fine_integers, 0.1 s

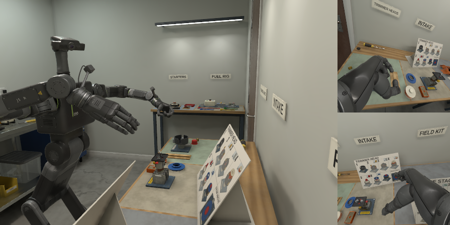R 493 -357 1231, 21 64 -74, 95 -31 0, 96, tips 15 -12 123, 21 105 124, 4 105 125, -12 105 122, -28 100 104. L 454 304 1103, 15 -81 -57, -98 -18 0, 13, tips 18 -27 106, 18 -66 108, 7 -44 74, -10 -40 66, -22 -39 60. Base. Camera 846 -1059 1420, -25 95 -20, 97 25 -3
49323,-35728,123117,-21018,-15157,-8071,9600,1530,-1223,12302,2115,10528,12438,389,10525,12504,-1218,10464,12196,-2811,10010,10448,45441,30412,110327,18119,-15121,9438,1304,1775,-2698,10645,1752,-6648,10783,664,-4357,7378,-1013,-4029,6566,-2176,-3870,5960,0,0,0

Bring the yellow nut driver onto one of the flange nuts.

49158,-35903,123132,-21007,-15154,-8098,9600,1557,-1212,12351,2066,10518,12438,361,10635,12501,-1234,10670,12199,-2832,10389,10255,45295,30259,110428,18117,-15123,9443,1352,1768,-2680,10665,1750,-6639,10786,665,-4359,7390,-1020,-4042,6529,-2150,-3874,5966,292,362,84
